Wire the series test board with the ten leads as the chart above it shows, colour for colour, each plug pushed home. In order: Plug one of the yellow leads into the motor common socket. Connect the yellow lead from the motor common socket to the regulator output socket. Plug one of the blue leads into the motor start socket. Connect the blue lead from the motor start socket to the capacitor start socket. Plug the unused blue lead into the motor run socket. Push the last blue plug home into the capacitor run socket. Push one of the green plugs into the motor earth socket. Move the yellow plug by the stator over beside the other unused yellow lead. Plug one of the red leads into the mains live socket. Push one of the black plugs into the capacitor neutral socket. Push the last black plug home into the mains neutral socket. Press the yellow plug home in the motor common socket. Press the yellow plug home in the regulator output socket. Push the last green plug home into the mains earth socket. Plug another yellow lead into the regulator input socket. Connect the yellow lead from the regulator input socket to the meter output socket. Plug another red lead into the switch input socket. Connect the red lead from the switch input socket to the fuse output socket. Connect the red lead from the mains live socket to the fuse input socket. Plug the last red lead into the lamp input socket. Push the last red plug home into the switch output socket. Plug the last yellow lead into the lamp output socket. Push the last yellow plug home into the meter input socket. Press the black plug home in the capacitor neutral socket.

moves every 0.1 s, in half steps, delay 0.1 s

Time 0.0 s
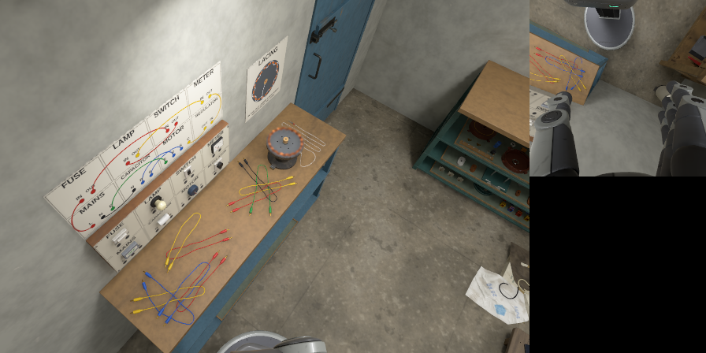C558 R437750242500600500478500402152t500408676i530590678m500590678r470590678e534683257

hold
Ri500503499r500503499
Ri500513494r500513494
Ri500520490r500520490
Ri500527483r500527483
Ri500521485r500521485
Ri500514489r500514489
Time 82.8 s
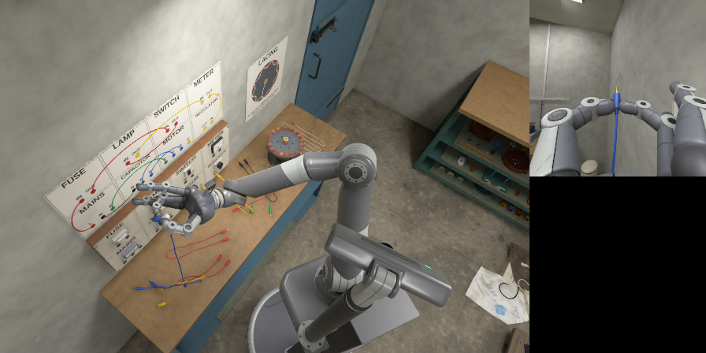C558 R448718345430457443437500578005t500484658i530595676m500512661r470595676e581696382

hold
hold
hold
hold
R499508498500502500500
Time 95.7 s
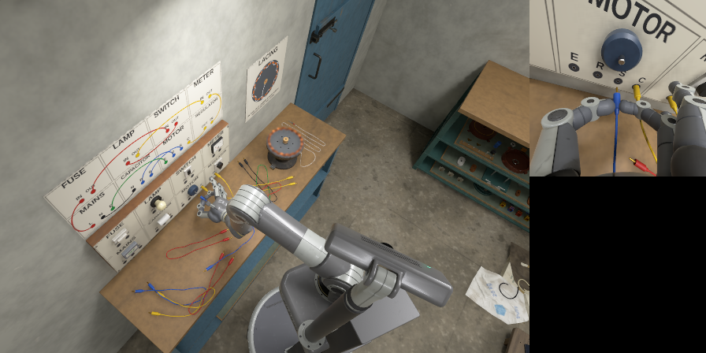C558 R458862439437542565555466576005t500484658i530593677m500512661r470593677e508738369

R492502507
R492502507
R491500506500502500500
R493500505
R493500505
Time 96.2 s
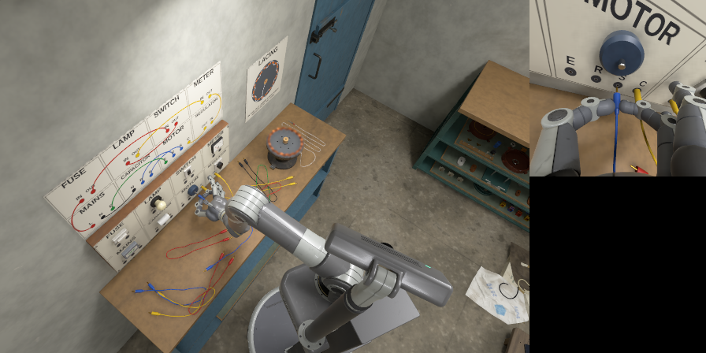C558 R455863441437541566557466575005t500484658i530594677m500512661r470593677e508739369

R496498506503498503500
R495496504512492515500i500501500r500501499e492530514
R495496504518488523500t500510494m500484490
R495496504518486525500t500511493m500482488
R497496499519486527500t500513492m500479486
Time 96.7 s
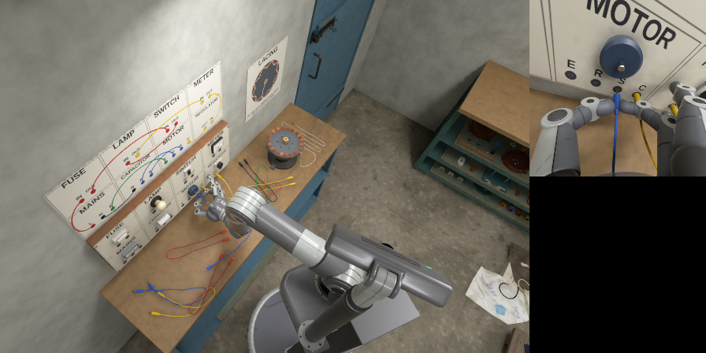C558 R454862442431531566556466575005t500483658i530595677m500512661r470594676e507745372

R499496498519486527500t500514492m500477485
R499498498518488523500t500516490m500475482
hold
R497498499t500515491m500476484
hold
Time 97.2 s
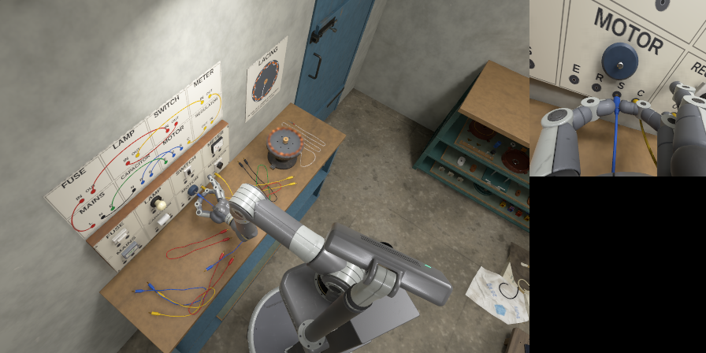C558 R454861442421508561556466576005t500484658i530595677m500512660r470594676e507758382

Rt500515490m500475482
hold
hold
hold
hold
R493498503499500498500e493498488
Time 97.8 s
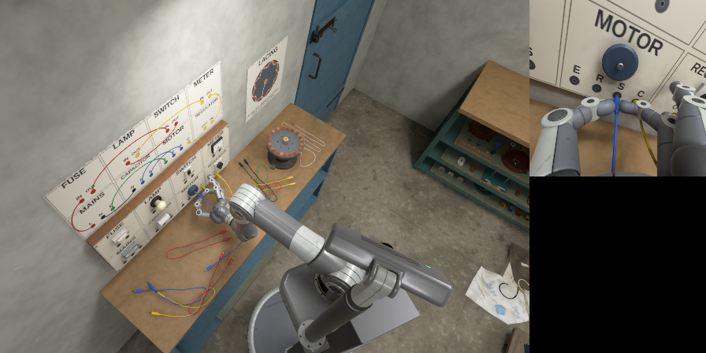C558 R454861441421507561556466576005t500484658i530595677m500512660r470594676e508759382

R488498507497500497500
R482496509496502495500
R480498510495502493500
R483498511495502493500
R479498512496502495500
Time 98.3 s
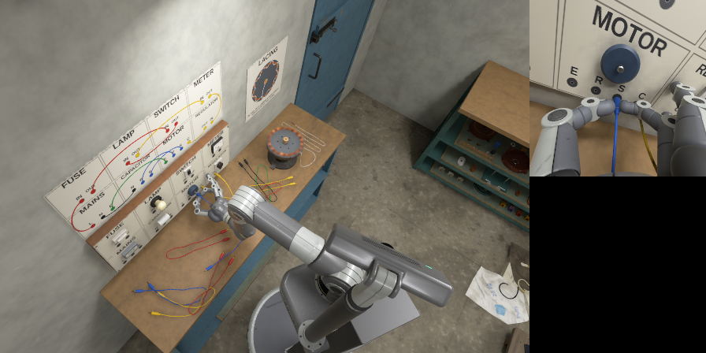C558 R452861443422512562555466576005t500484658i530595677m500512660r470594676e506756379

hold
R483500511499500498500
hold
hold
R488498509t500512493i500499500m500480488
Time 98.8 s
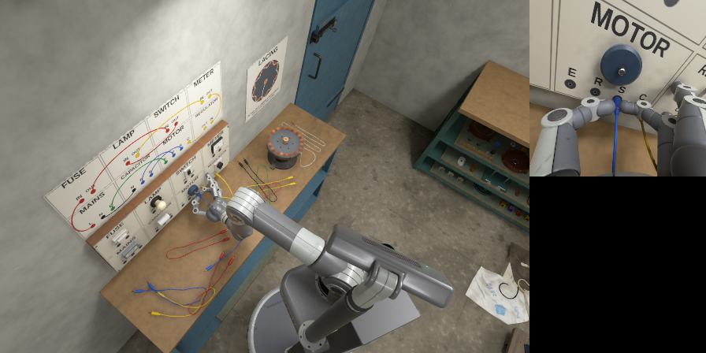C558 R451861443425513564557466574005t500484657i530596676m500513660r470594676e506755378

R492498507t500504498m500493497
R495498504t500499500i500500501m500501500
R498498501t500498500i500500501m500502500
R500498500t500496500m500503500
R504498500t500495500i500500499m500504500
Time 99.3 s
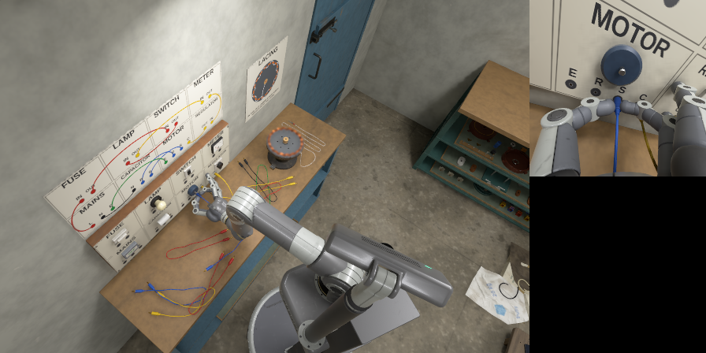C558 R451861443424513564557466575008t500483657i530597676m500514661r470594676e506755378

R509496496t500497500i500502499m500504500r500502499
R517494489i500502499
R529492480i500509495r500510495
R538488472i500515491r500519490e506480498
R544484465497498499500i500516490r500518490e507476497
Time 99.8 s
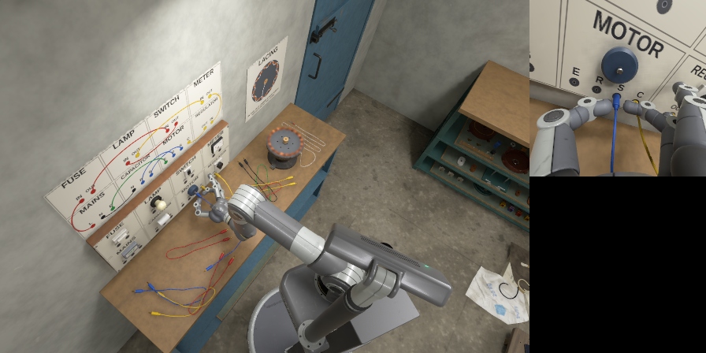C558 R455859440424515563556466576016t500479657i530600674m500519661r470598674e507752378

R547486462496494495500i500516489r500515490e510470498
R547486460493490492500i500512491r500511491e514460497
R544486459487486488500i500508493r500509493e516450492
R538484459481482484500e519442482
R534484461480480482500i500503497r500503498
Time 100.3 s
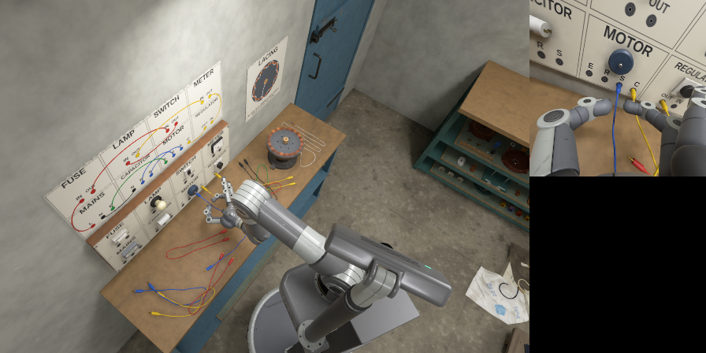C558 R467855430421523556548468581017t500479657i530622659m500519661r470622659e510742377

R532484462479478480500i500503497
R531486460480478478500
R524488458484478476500e520442462
R516492457488478475500i500503497r500502498e515450456
R509496458492478473500e513456452
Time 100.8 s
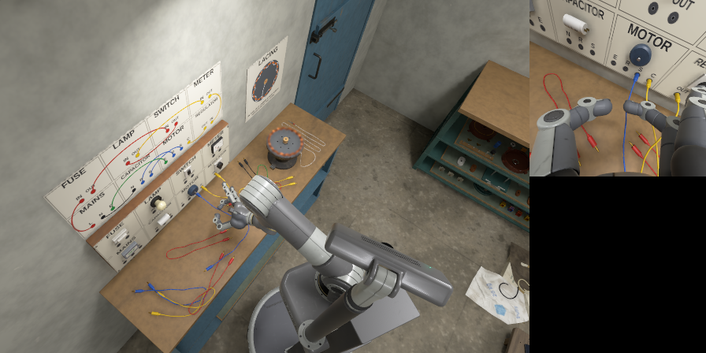C558 R476852418418547534525476594017t500479657i530620661m500519661r470623659e516725370

R507498458494476472500i500503497e513460450
R505498459494476474500i500503497e511466457
R507500457497474475500i500503497
R508506456499472481500i500503497
R512510454499470486500i500503497
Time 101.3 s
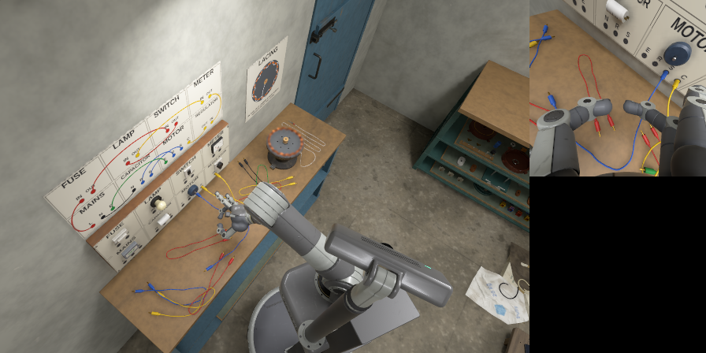C558 R478852405427567513498478598017t500479657i530617663m500519661r470623659e520715358

R513512452500466489500i500504496e497500493
R513512450500464494500e492508497
R511514453497466499500i500506495e492514512
R513514456493466503500e491520525
R514514458490466506500
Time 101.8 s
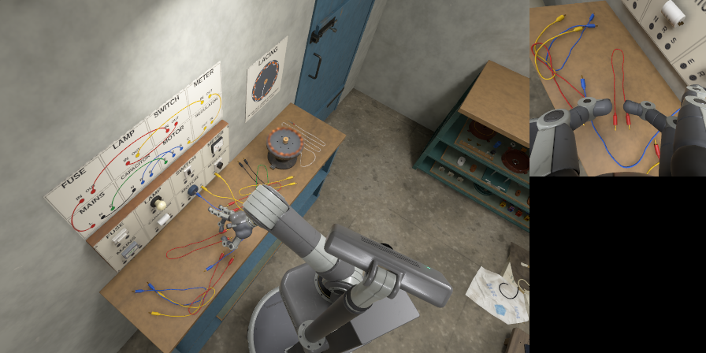C558 R482855391431572491466479592017t500479657i530616665m500519661r470623659e519716357

R512516459490468508500i500505496
R506526461489472511500i500505496
R500540468487478511500i500505496
R491556478488484513500i500504496e474578555
R485570482488490513500e473590556
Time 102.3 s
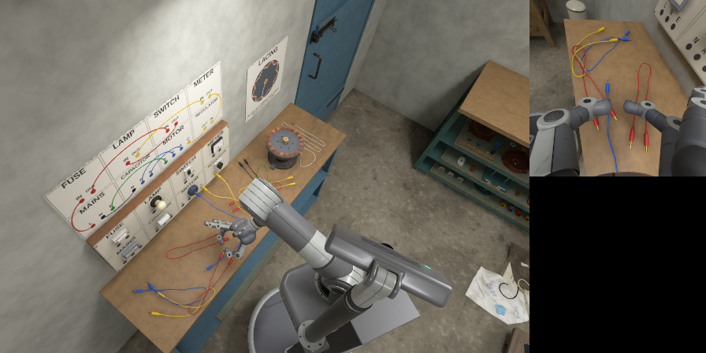C558 R484862379432565465443484581017t500479657i530622660m500519661r470623659e515726369

R481572484490494513500e481590555
R484566487492496512500e489582547
R491548493495498509500e493562533
R494528496496498506500
R497512497
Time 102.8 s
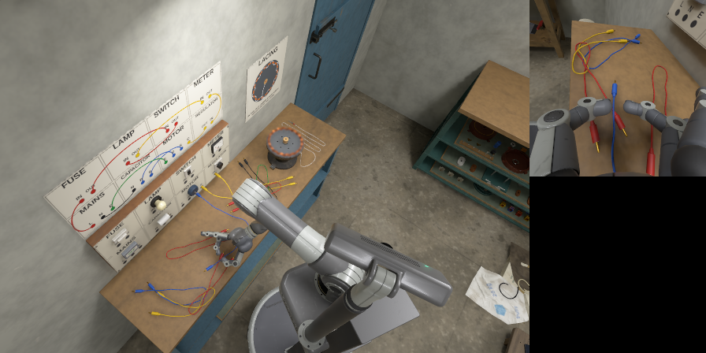C558 R480879375428554455439484578017t500479657i530624657m500519661r470623659e510748381

R498504501
hold
hold
R493504494
R487508488500502500500
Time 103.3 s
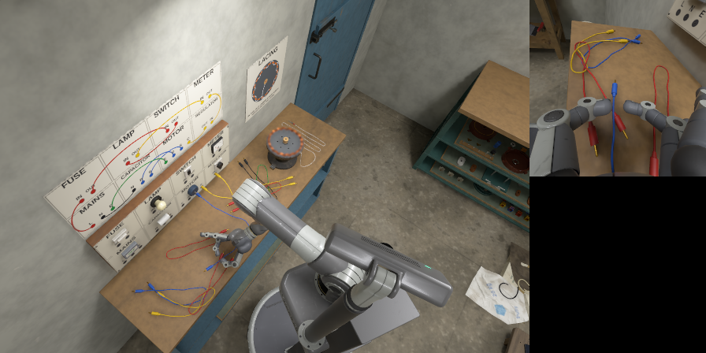C558 R479881375428552454439484578017t500479657i530624657m500519661r470623659e510751383

R477512479
R468516474500504500500
R468520474e484512481
R475522480e481518479
R485520489e487518490
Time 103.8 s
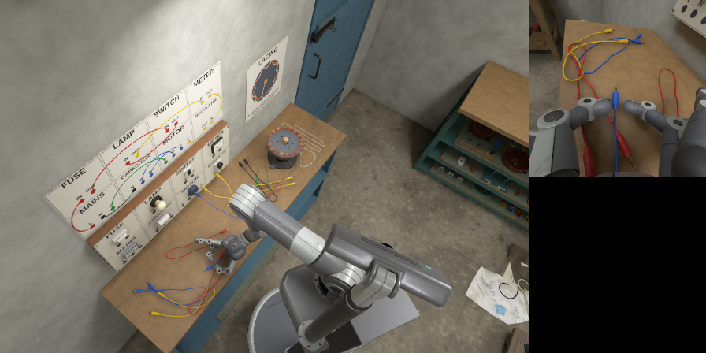C558 R472886369427552456441484579017t500479657i530624657m500519661r470623659e507753379

R493518494
R499514498
R500508500r500503497
R500506500t500500501
Rr500503497
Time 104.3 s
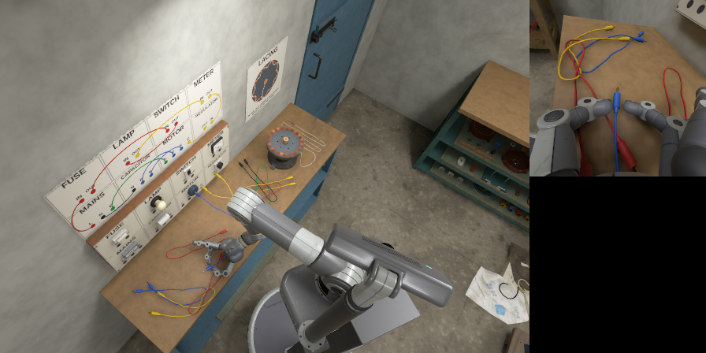C558 R470889367427552456441484579016t500480657i530624657m500519661r470624658e506757378

R501506502500502500500r500503496
hold
Rr500504495
Rt500503501m500495499r500502498
Rt500504501m500494500
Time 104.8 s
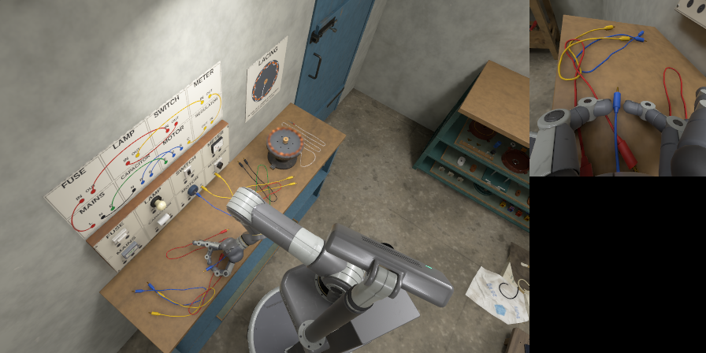C558 R471889367427552456441484579016t500480657i530624657m500519661r470624658e506757378

Rr500501499
Rt500504500m500495500
Rt500504500m500494500
Rt500504500
Rt500503498m500495497
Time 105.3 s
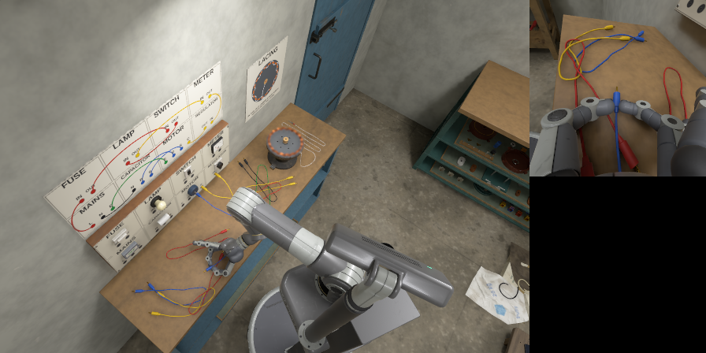C558 R471889367427552456441484579005t500483659i530624657m500512661r470623658e506757378

Rt500509494i500495505m500485490r500498502
Rt500515491i500493506m500477484r500494505
Rt500517490i500493506m500474482r500490508
Ri500492506r500491508
R500502500i500492506r500492506
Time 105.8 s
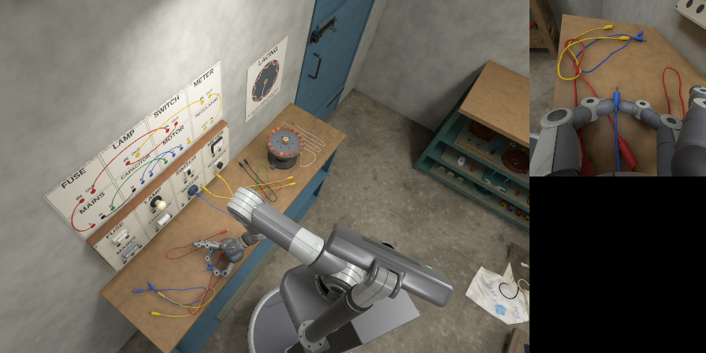C558 R471889368426552457442483579005t500483659i530618663m500511661r470622659e506757378

R502498499t500518489i500492506r500491507
R510492498i500492505m500474482r500489508
R523484498i500492505r500491506
R540478497
R552474497497502499500t500517489i500493504m500475483
